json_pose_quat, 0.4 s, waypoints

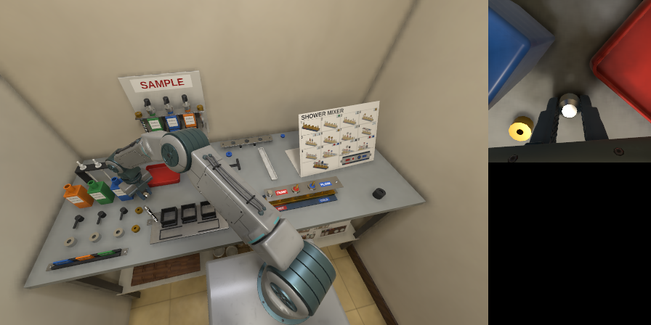R 519 471 20, 0 0 -100, 71 -70 0, 24. Base. Head -12 49. Camera 1 135 736, 65 -13 -75, -20 -98 0
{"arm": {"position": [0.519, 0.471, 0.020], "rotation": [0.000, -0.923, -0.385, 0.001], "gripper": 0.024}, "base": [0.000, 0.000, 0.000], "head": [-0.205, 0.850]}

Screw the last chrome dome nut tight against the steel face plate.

{"arm": {"position": [0.506, 0.397, 0.078], "rotation": [0.000, -0.886, -0.464, -0.001], "gripper": 0.000}}
